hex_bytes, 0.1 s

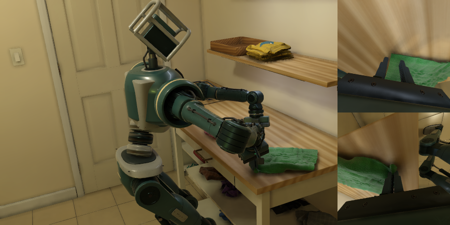R 282 715 1271, 12 92 38, -94 23 -26, 4. L 347 711 1479, -1 96 -28, 94 -9 -34, 31. Base. Camera 1524, -3 33 94, 100 9 0

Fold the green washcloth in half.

800800800800800800FFF80A802828800800800B7D800800800
